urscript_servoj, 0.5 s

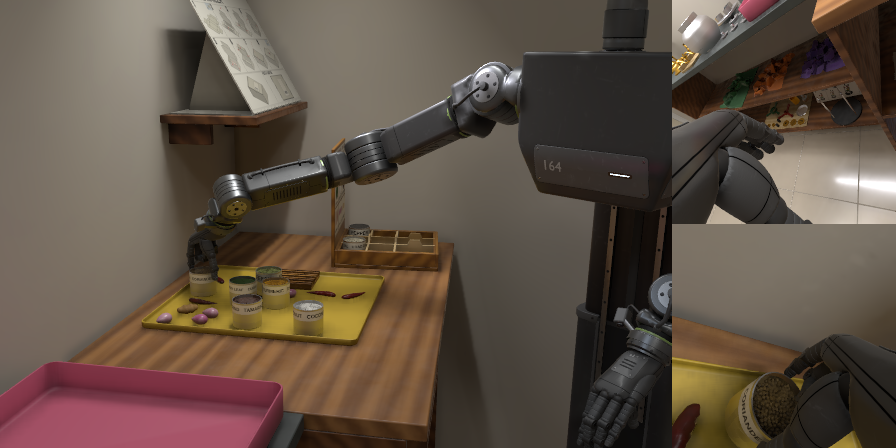R joints 16 61 -13 55 28 -63 72, 407 -716 54, 0 0 -100, 8 -100 0, 48, tips 12 -2 105, 13 81 105, 5 37 62, -8 33 55, -18 33 50. L joints -7 54 -58 135 -16 -67 68, 268 149 3, 0 0 -100, -98 18 0, 81, tips 13 10 103, 18 -89 104, 3 -90 105, -11 -90 102, -24 -88 86. Torso joints 832. Base. Camera 1141 583 521, -63 -74 -24, -76 65 0
servoj([0.2804, 1.0655, -0.2203, 0.9586, 0.4914, -1.1036, 1.2638]) # right
rq_move(103) # right
set_thumb([0.012, -0.002, 0.105]) # right
set_index([0.013, 0.081, 0.105]) # right
set_middle([0.005, 0.037, 0.062]) # right
set_ring([-0.008, 0.033, 0.055]) # right
set_little([-0.018, 0.033, 0.050]) # right
servoj([-0.1202, 0.9344, -1.0209, 2.3539, -0.2767, -1.1624, 1.1825]) # left
rq_move(0) # left
set_thumb([0.013, 0.010, 0.103]) # left
set_index([0.018, -0.089, 0.104]) # left
set_middle([0.003, -0.090, 0.105]) # left
set_ring([-0.011, -0.090, 0.102]) # left
set_little([-0.024, -0.088, 0.086]) # left
set_torso([0.832])
set_base([0.000, 0.000, 0.0000])

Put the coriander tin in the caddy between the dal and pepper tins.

servoj([0.2814, 1.0634, -0.2218, 0.9560, 0.4887, -1.1009, 1.2646]) # right
rq_move(134) # right
set_thumb([0.013, 0.005, 0.105]) # right
set_index([0.013, 0.072, 0.105]) # right
set_ring([-0.009, 0.033, 0.054]) # right
set_base([0.000, 0.000, 0.0004])
